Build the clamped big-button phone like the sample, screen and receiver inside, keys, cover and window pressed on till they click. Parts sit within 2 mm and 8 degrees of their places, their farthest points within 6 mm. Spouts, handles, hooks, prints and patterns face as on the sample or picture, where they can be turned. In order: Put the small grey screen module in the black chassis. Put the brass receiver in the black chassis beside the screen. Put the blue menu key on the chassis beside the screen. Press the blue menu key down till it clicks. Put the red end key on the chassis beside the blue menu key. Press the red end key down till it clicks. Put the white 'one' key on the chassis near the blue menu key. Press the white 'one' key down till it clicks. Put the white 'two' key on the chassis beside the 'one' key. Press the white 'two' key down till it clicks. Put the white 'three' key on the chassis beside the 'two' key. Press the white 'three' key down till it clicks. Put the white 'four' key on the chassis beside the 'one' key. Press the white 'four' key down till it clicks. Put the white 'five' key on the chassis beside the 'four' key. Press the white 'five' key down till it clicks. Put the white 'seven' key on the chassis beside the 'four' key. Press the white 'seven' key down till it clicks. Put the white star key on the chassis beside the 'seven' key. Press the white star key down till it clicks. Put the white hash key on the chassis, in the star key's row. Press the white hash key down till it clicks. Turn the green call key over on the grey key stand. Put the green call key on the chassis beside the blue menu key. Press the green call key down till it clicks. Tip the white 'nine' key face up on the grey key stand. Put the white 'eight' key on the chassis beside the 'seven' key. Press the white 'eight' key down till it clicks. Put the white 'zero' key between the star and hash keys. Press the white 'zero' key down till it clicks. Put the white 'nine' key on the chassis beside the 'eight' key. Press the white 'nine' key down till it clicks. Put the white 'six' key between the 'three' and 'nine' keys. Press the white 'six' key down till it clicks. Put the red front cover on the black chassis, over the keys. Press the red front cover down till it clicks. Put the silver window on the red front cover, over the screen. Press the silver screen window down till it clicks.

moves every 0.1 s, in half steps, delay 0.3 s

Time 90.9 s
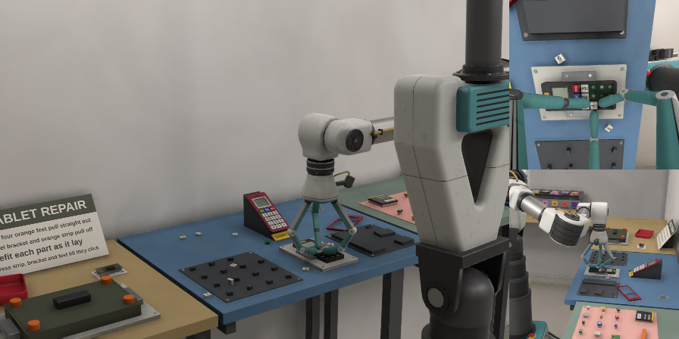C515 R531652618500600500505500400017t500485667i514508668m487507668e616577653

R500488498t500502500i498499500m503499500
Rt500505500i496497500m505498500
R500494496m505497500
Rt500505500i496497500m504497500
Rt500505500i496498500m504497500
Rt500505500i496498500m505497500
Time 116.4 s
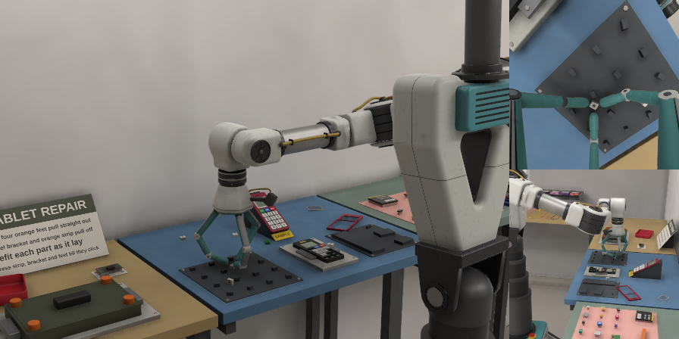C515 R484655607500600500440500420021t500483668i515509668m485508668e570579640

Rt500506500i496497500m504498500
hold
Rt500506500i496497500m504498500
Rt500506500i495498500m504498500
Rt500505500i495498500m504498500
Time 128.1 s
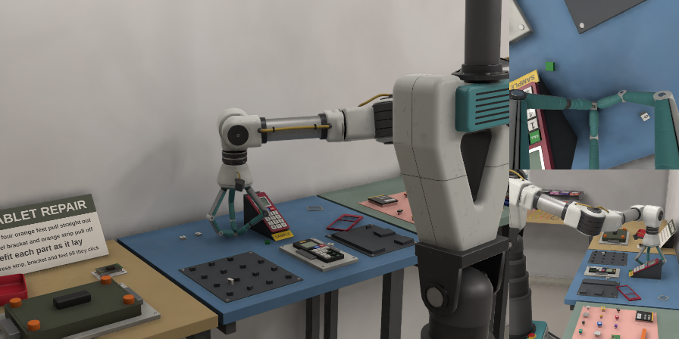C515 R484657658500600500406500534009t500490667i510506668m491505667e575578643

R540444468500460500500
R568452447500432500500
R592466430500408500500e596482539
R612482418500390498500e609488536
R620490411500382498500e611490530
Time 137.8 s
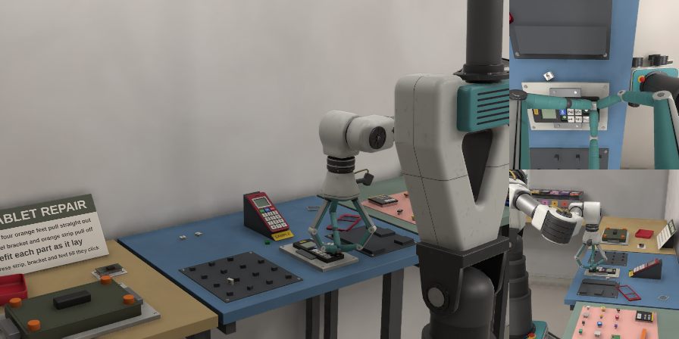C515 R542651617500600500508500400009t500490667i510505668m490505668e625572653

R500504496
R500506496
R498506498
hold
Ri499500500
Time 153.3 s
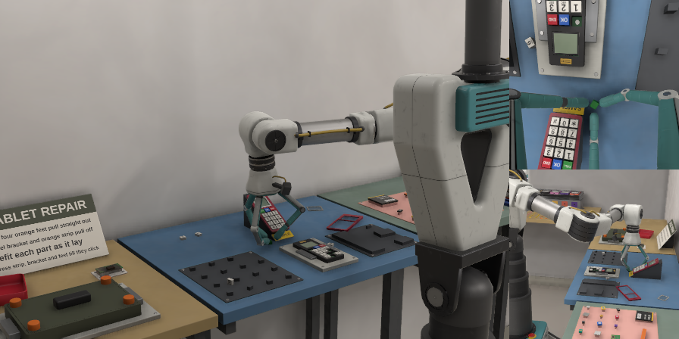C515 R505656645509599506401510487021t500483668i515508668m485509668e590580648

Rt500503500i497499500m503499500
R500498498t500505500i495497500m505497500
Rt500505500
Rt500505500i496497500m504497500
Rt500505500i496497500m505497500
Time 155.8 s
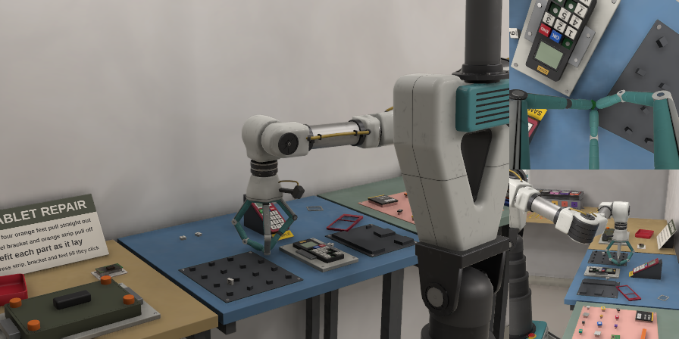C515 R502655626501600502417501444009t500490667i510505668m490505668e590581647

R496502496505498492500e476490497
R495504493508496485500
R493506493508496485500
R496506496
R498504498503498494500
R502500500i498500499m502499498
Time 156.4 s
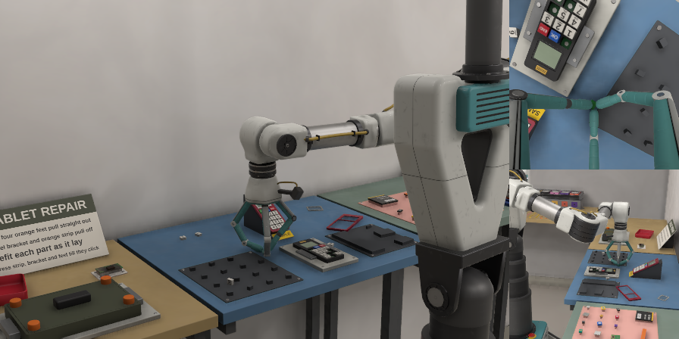C515 R501655625503600503418504443009t500490667i510505668m490505668e587581647

Rt500501500i499500500m501500500
Rt500499500i501500500m499500500
Rt500498500i502501500m498501500
Rt500497500
Rt500495500i504502500m496502500
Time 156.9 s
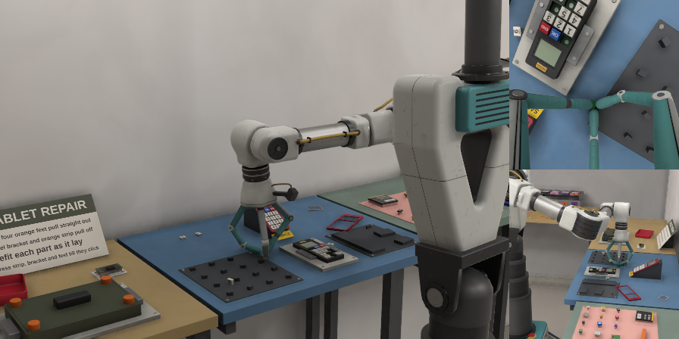C515 R501656626509600505419510442008t500490667i509505668m490505668e584580646

Ri503502500m497502500
Rt500498500
hold
hold
R500494498
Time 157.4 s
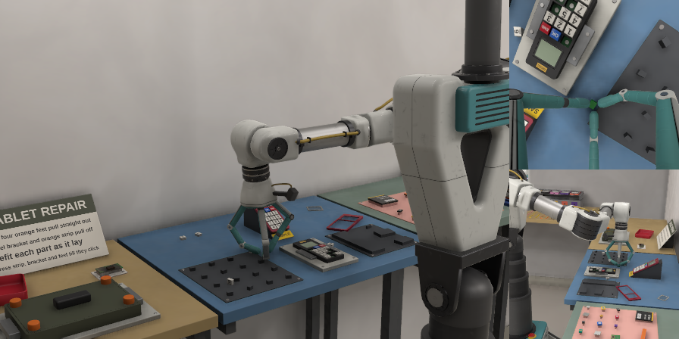C515 R501656626509599505419510442018t500485668i513507668m487507668e584580646

R498488496t500497500i502502500m498501500
R496478496500500504500t500492500i507504500m493504500
R495468493497502508500t500487500i511507500m489507500
R489448491493502513500
R483432488488502519500t500499500i501500500m499500500
R479434486483502524500t500498500i502501500m498501500
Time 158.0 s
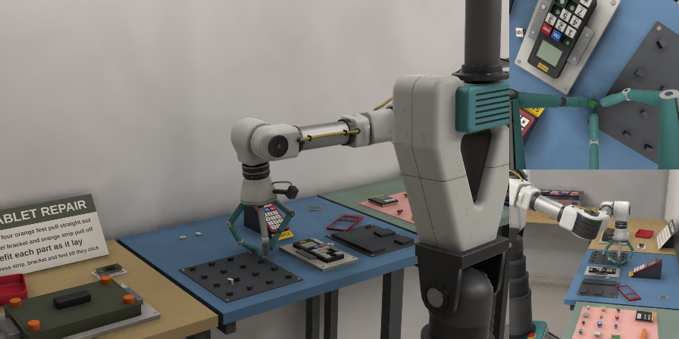C515 R501655625508600505419509442029t500479668i518510668m482510668e584580646

R480450484483502526500t500493513i506504513m494503513
R483478486485502523500t500486528i512507528m488507528
R487502489490502515500t500487527i509505526m491505526
R493510493493502509500t500492515i506503514m494503514
Rt500492506i507504506m493504506
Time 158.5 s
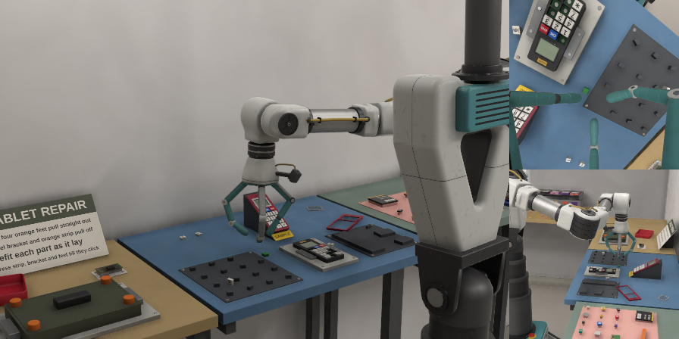C515 R497644623494600496418493443053t500467676i529517676m471516676e589578649

Rm494504503
hold
hold
hold
R498504498
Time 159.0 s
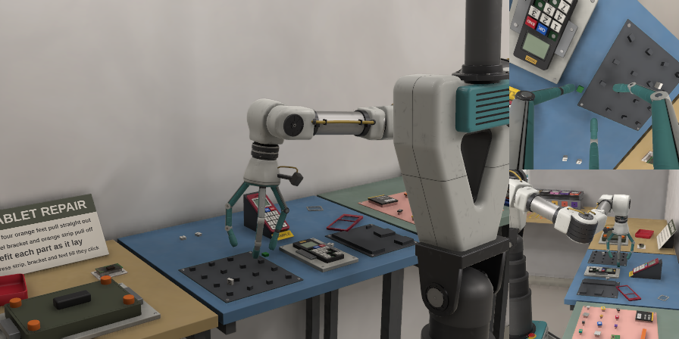C515 R495645621488599492418486444085t500451700i542525699m458524699e593580649

R498510498
R498512496
R498510496
R495506493
R491502491
R485500488
R483498486
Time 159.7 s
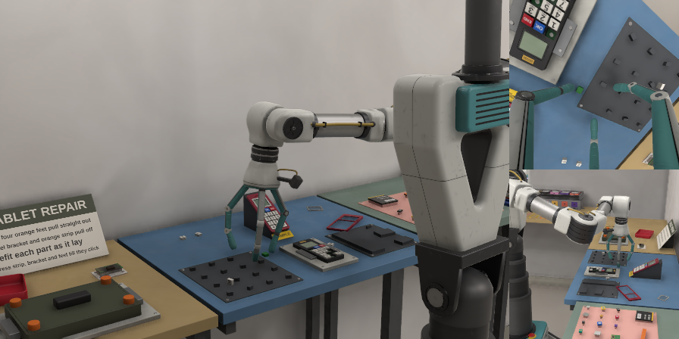C515 R495647621488599492418486444085t500451700i543525699m458524699e593581648

R487496489
R491492491
R495490493
R493488493
R493488493
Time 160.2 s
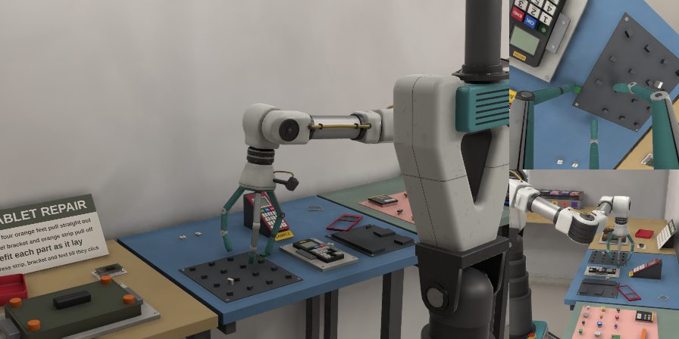C515 R493647620488599492418486444086t500450700i543525699m458524699e590581648

R493490493t500502499
R493490493
R491492493
R491492491
R491494491
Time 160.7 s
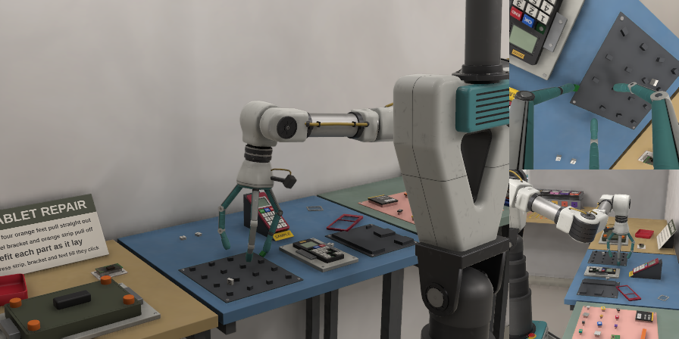C515 R492646619488599492418486444086t500450700i543525699m458524699e589581647

R491496491t500500501
R491496491
R493490493
R494484495t500499500
hold
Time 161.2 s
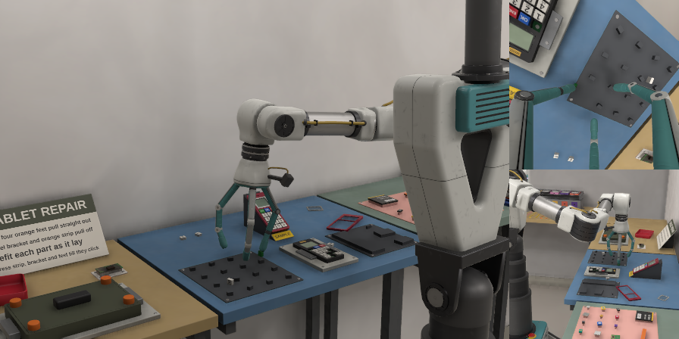C515 R490645618488599492418486444085t500452699i543525699m458524699e587580647

hold
hold
hold
R506492499
R510488501
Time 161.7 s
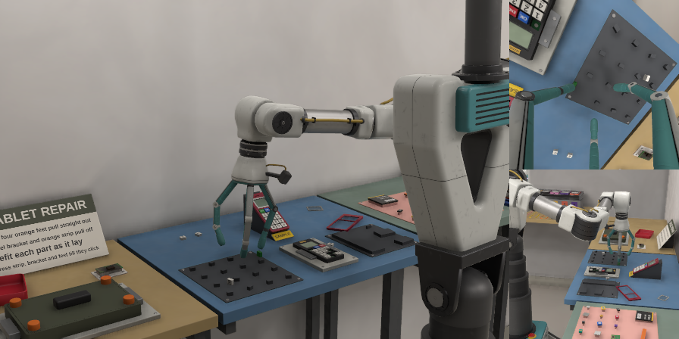C515 R489643617488599492418486444085t500451700i543525699m458524699e586579647

R515494506
R515506506
R512510503
hold
hold
hold
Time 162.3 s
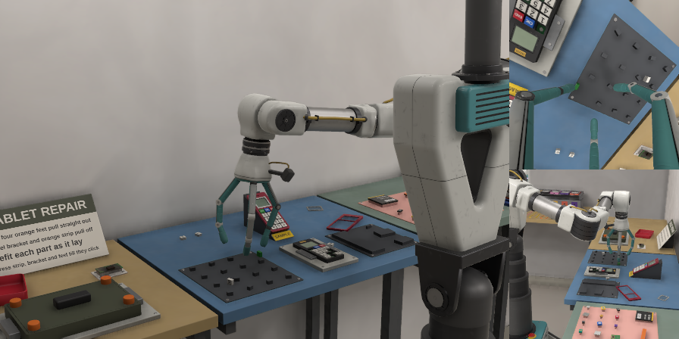C515 R491642618488599492418486444085t500451700i543525699m458524699e588579648

R500504498
R500512498
R500514498
R498512498
R496506496
R493502493
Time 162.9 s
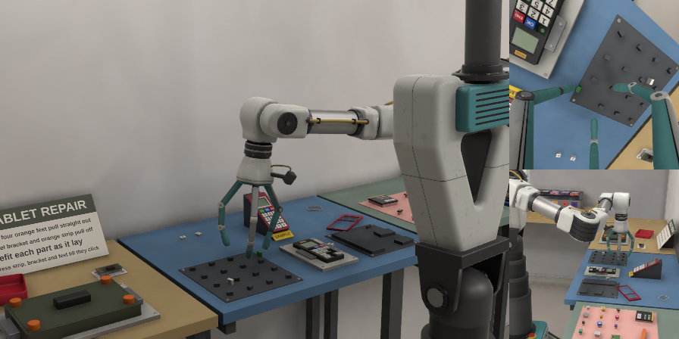C515 R492644619488599492418486444085t500451700i543525699m458524699e589581647

R491496491
R489494491
R489492491
R487494491
R487494491e486492498
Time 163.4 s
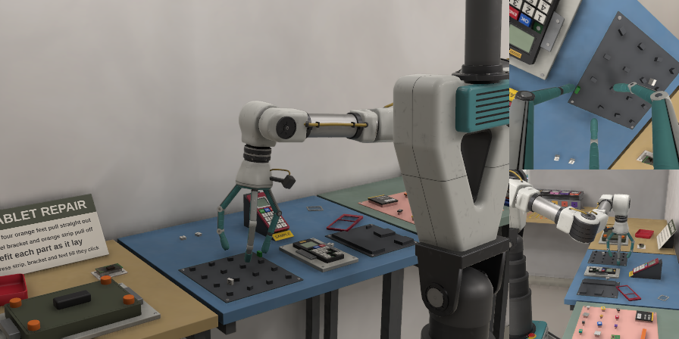C515 R491646618488599492418486444085t500451700i543525699m458524699e587581647

R487494491
R491488491
R495484493
R498486496
hold
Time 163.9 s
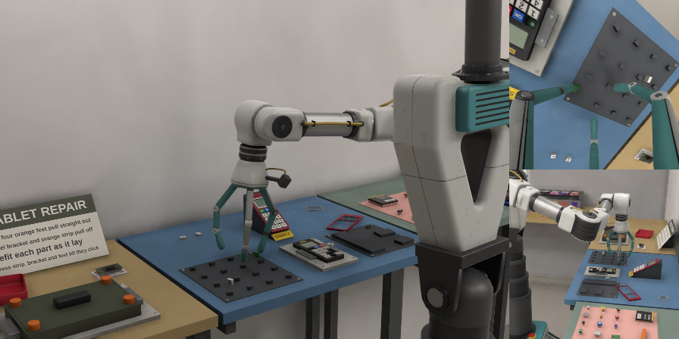C515 R488645617488599492418486444085t500451700i543525699m458524699e585580646

hold
hold
R506490501504490498500
R515484508506476497500
R528484517511452495500
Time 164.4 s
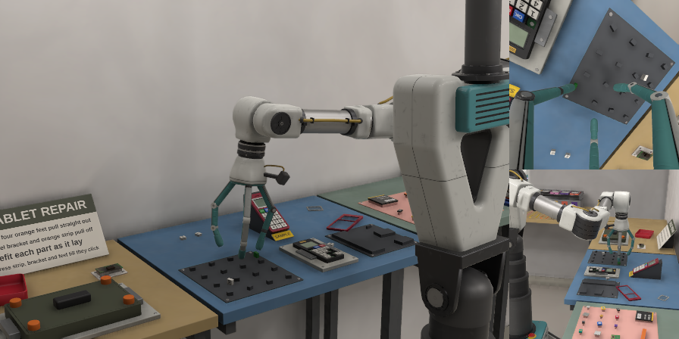C515 R488643616488599492418486444085t500451700i543525699m458524699e584579647

R543490527513428493500
R555494534515408490500
R560498537515398488500
R560500539514396485500
R558506537512400485500
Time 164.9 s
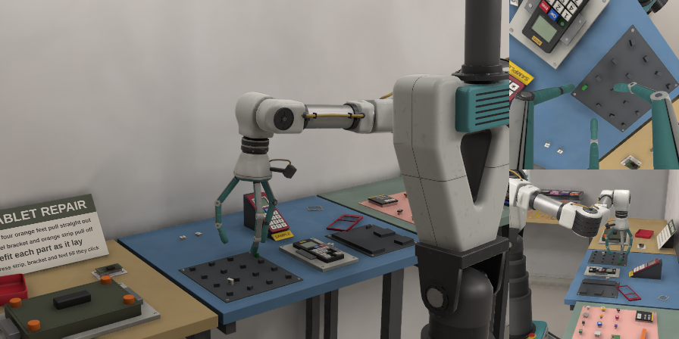C515 R493641620492600495436491424085t500451700i543525699m458524699e586576648

R547510531509418487500
R534514522505440490500e517486508
R519510510503464494500
R510506503
hold
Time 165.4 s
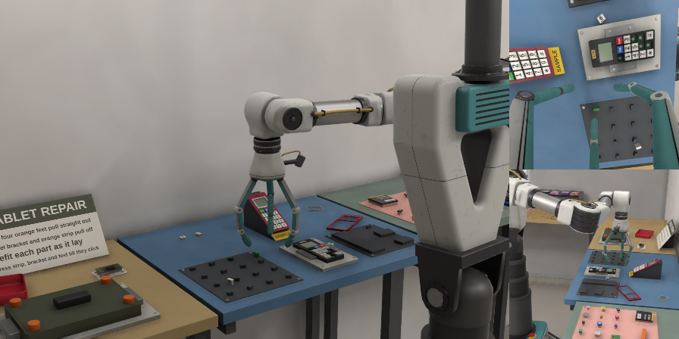C515 R505643628503600502499502400085t500451700i543525699m458524699e592571651

hold
hold
R500502496
R500506496
R500508496
R500508496
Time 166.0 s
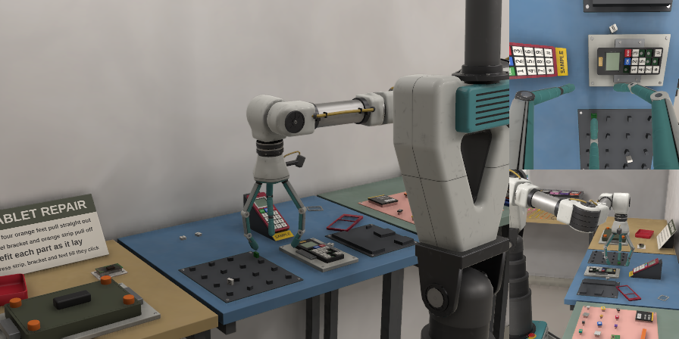C515 R506644629504600503507502400085t500451700i543525699m458524699e592570651

R498504496
R495502493
R493500493
R493498493
R493498493
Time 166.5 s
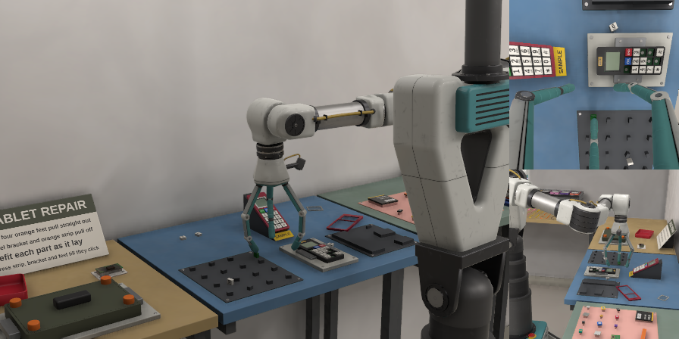C515 R506645629504600503507502400085t500451700i543525699m458524699e592571651

R493498493
R491496493
R491496493
R491490491
R493486491
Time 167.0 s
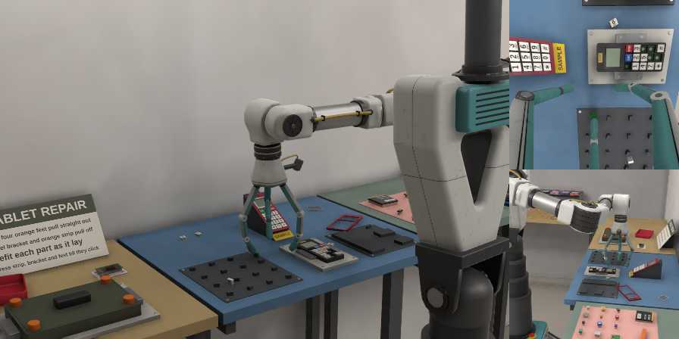C515 R505646628504600503507502400085t500451700i543525699m458524699e591571651

hold
hold
hold
hold
R508496503
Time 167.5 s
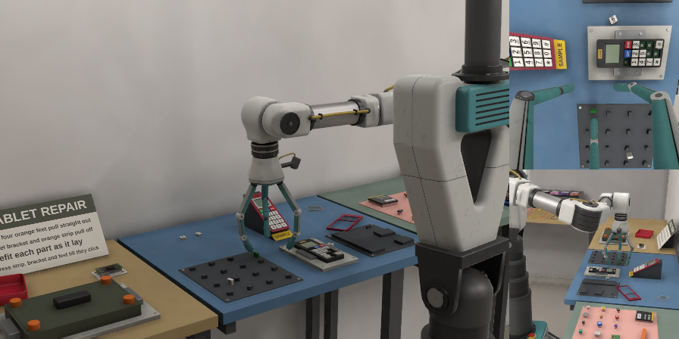C515 R504644627504600503507503400085t500451700i543525699m458524699e589570650

R515498508
R519500510
R517502508
R510504503
R506506501
R502506498
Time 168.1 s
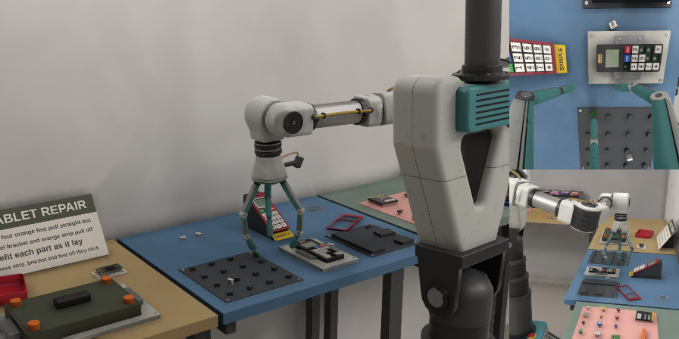C515 R506644628504600503507502400085t500451700i543525699m458524699e591570651

R500504498
R496502496
R494500495
R493498493
R491498493
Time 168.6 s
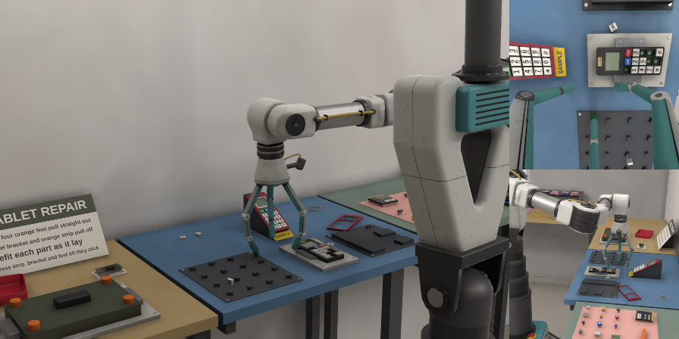C515 R507645629504600503507502400085t500451700i543525699m458524699e592571651

hold
hold
R498498496
hold
hold
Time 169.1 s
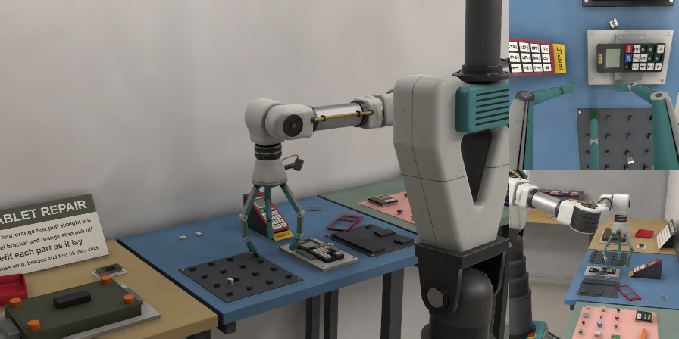C515 R505645628504600503507502400085t500451700i543525699m458524699e591571651

R500494498
R502490498
R508490503
R513492506
R511498505
R508504503
R502506500
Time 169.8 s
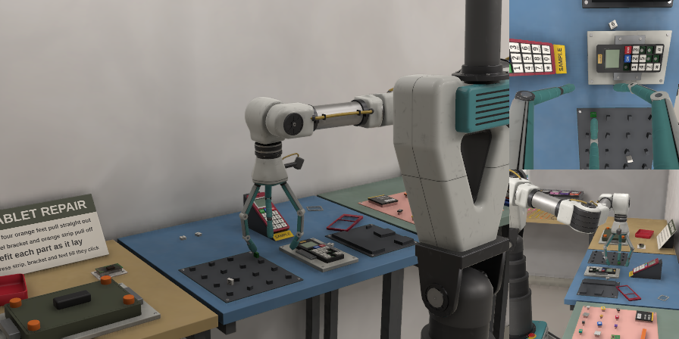C515 R506645628504600503507502400085t500451700i543525699m458524699e591571651

R500506498
R496502496
R495500493
R491500491
R491500491
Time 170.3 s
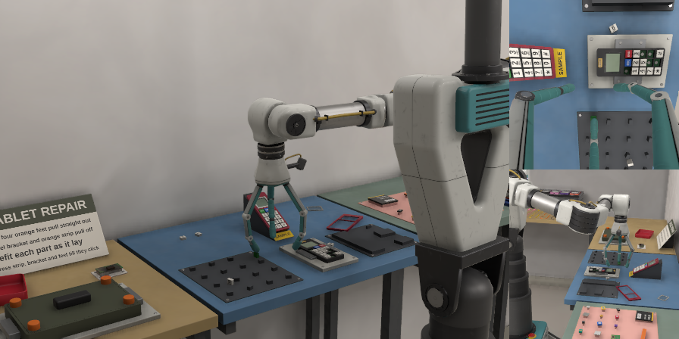C515 R507645629504600503507502400085t500451700i543525699m458524699e593571651

hold
Rm499500501
hold
hold
hold
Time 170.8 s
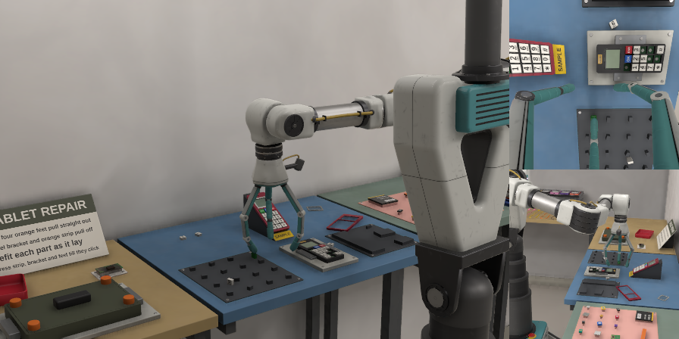C515 R506646628504600503507502400085t500451700i543525699m458524699e591571651

R498496498
R498494498
R498492498
R496494496
R496498496
R498502496
hold
R498502496
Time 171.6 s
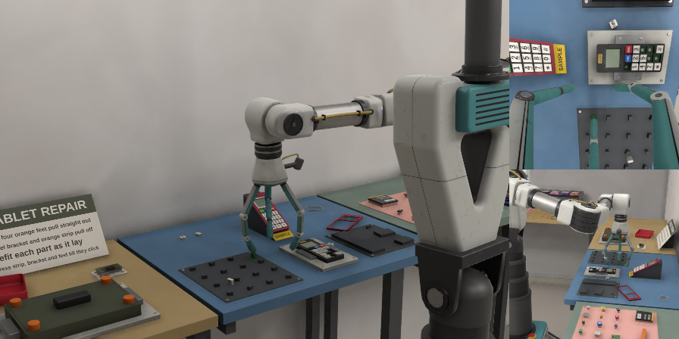C515 R505645628504600503507502400086t500451700i543525699m457524700e591571651

R496502496
R495502493m501500499
R493502493
R491502491
R491502491
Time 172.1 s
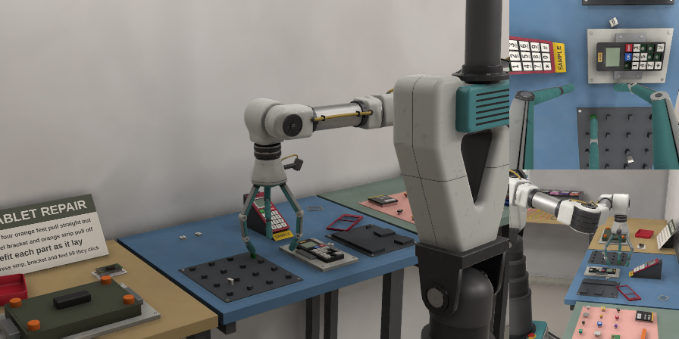C515 R505645628503600503507502400085t500451700i543525699m458524700e591571651

R491502493m499501501
R494502495
Rm498501501
Rm498501501
Rm498501501
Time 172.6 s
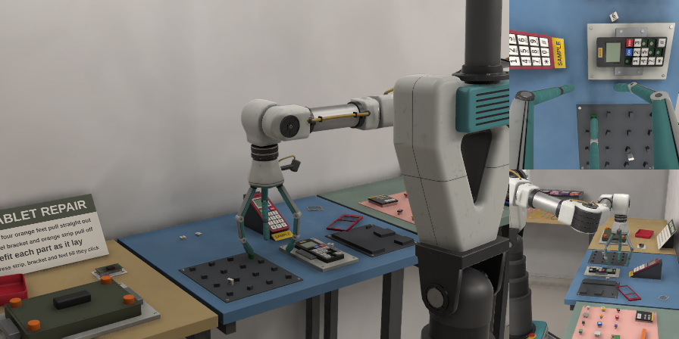C515 R503646626503600503507502400084t500451700i543525699m459524699e589572650

hold
Rm498501501
hold
hold
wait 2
R500498496m498500501
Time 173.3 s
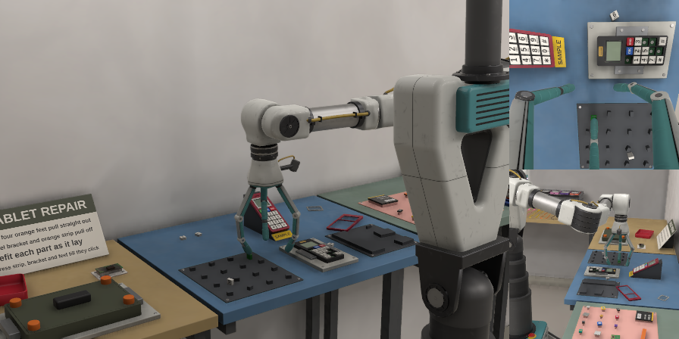C515 R503646626503600502507502400085t500451700i543525699m458525699e589572650

R500492496
R498492496
R495494493
R495498493m501500500
R496502496m502500499
hold
R498502498
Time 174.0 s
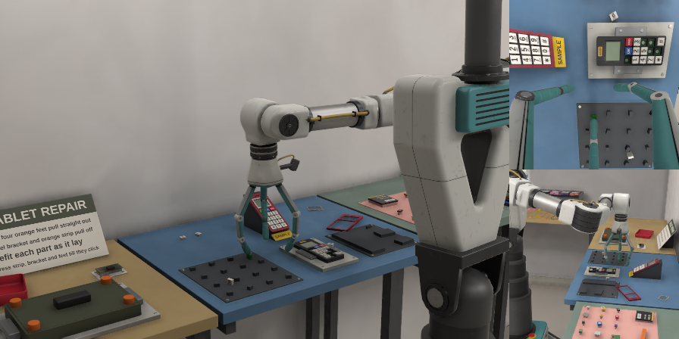C515 R503645626504600503507502400086t500451700i543525699m456525700e588571650

R496502496
R495500493
R493500491
R491500491
R491500491
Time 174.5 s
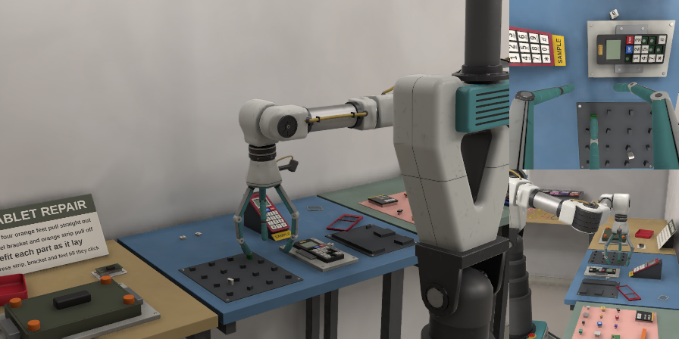C515 R502646626504600503507502400085t500451700i543525699m458525699e587572650

R493500493
R494500495
hold
hold
hold
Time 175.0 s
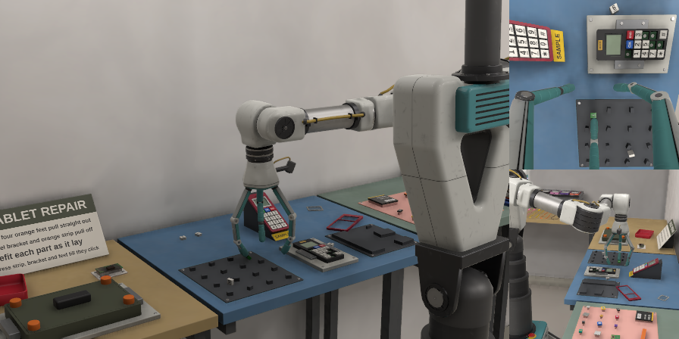C515 R501646625504600503507502400085t500451700i543525699m458525699e586572649

hold
R497498494
R493496491
R491492491
R491488491t500503500i498499500m502498500
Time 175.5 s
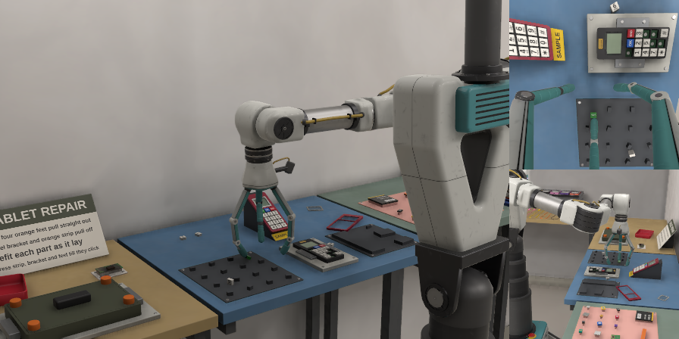C515 R500646625504600503507502400085t500451700i543525699m458525699e585572649

R491482493500496500500t500508495i493496496m507496495
R493480493500490500500t500512484i490494485m510494484
R489482491500482502500t500512477i490494479m510494478
R485488488498474502500t500512475i490494474m510494475
R481494486498466502500t500511484i491495483m509495484e490488499
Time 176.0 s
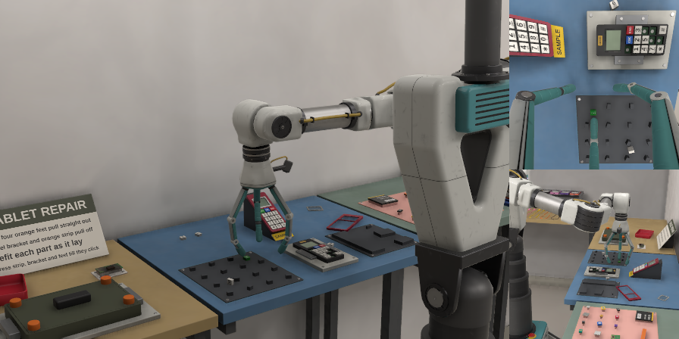C515 R499645623504600503507502400078t500455698i540523698m461523698e584572649

R479498486496462502500t500511492i491495490m509495491
R479506486498460502500t500509498i492496498m507496498
R480516484498460504500i495497499
R480532484498460504500t500504500i496497500m504497500
R481544486498464504500t500502499i498498499m503498499
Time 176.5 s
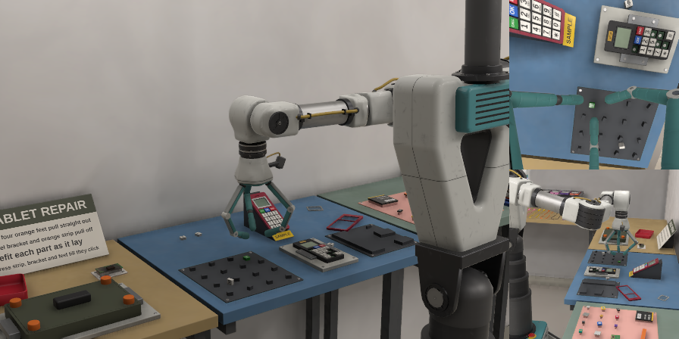C515 R496643622502600502524501403038t500475668i522513668m478513668e582570648

R485544488498470502500t500507496i493496496m507496496
R489536491500478502500t500502499i498499499m502499499
R493522493t500504499i495498498m504498498
Rt500497503i502502503m497502503
hold
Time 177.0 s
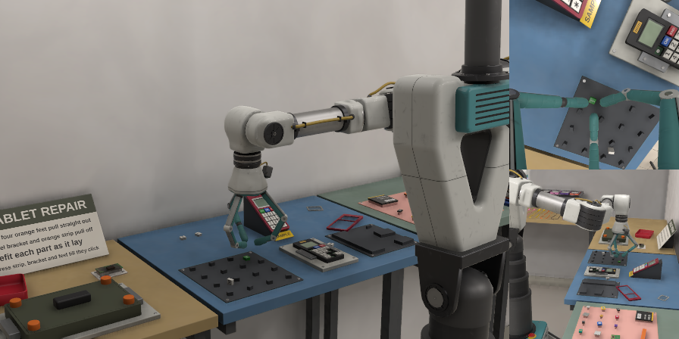C515 R492649619500600500548500412020t500484666i515508666m486508666e579572647

Rm497502502
hold
R500498498500500500500i501500500
R500500498
R500504498500496500500
